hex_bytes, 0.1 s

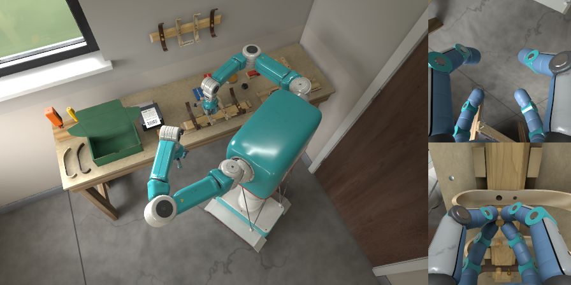R -5 1278 894, 0 100 0, 37 0 93, 9, tips 0 -11 122, 11 0 123, 0 11 122, -11 0 123. L -155 1158 551, 0 100 0, 90 0 44, 56, tips 0 34 123, 35 0 123, 0 -35 123, -34 0 123. Base. Camera 1363, 1 88 48, 100 -1 0

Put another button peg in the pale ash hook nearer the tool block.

7FA801875800800800FFF8008197E77DB8007DB7FA7DF7E68278007DF8008008008008008008F2800800800800800800800800800800800800800800800
